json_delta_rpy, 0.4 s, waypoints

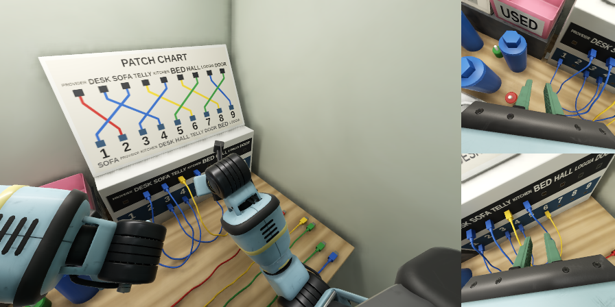R 562 -136 197, 68 1 -73, 1 -100 -1, 25. L 444 103 190, 57 33 -75, 49 -87 -1, 25. Base. Head -22 34. Camera 141 -33 603, 77 -31 -56, -37 -93 0

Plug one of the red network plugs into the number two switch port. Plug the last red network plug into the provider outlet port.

{"right": {"position": {"x": -29.6, "y": -98.6, "z": -7.0}, "rotation": {"roll": 0.1, "pitch": 0.0, "yaw": -13.4}}, "left": {"position": {"x": -21.7, "y": -31.0, "z": -1.8}, "rotation": {"roll": 0.4, "pitch": -0.2, "yaw": 14.0}}, "base": {"forward": -0.1, "left": 0.0, "turn_left": 0.0}}
